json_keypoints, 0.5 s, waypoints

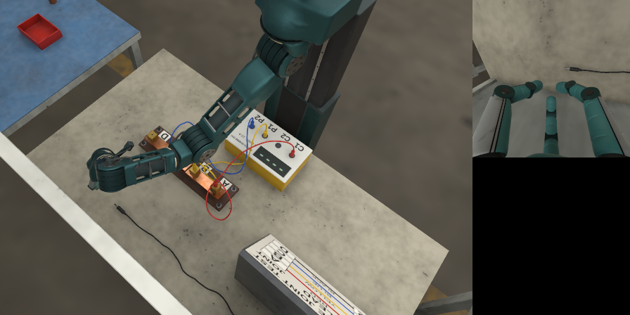R 579 -227 169, 12 -25 -96, 45 87 -17, 24, tips 0 -25 152, 16 9 152, -15 9 152. Base. Camera 678 353 1228, -36 -29 -89, -68 74 4
{"arm": {"points": [565.1, -197.2, 284.3, 569.3, -246.8, 172.9, 589.4, -208.1, 165.2], "thumb": [0.0, -25.3, 152.3], "index": [15.7, 9.1, 152.4], "middle": [-15.4, 8.9, 152.4]}, "base": [0.0, 0.0, 0.000]}

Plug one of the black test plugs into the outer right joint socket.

{"arm": {"points": [565.7, -197.3, 267.5, 569.9, -246.9, 156.1, 589.9, -208.3, 148.4], "thumb": [0.0, -25.1, 152.6], "index": [15.6, 9.1, 152.5], "middle": [-15.8, 8.8, 151.8]}}
